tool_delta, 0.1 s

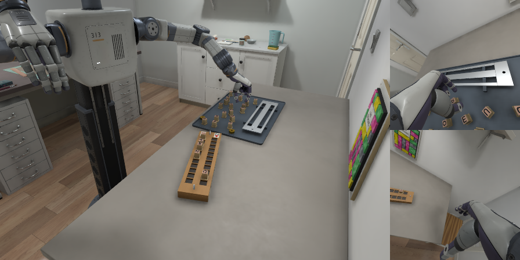R -311 173 512, 0 100 0, 73 0 -69, 96, tips 15 -12 123, 21 106 124, 4 106 125, -13 107 122, -28 104 102. L 232 472 1106, 0 100 -1, -100 0 -9, 16, tips 15 -25 125, 15 -69 126, 6 -44 74, -10 -40 66, -22 -39 59. Base. Camera 1434, 0 50 86, 100 -1 0

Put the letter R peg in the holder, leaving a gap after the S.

R500500500 L460480512500499497499t500500500i500500500m500500500r500500500l500500500 B500500500
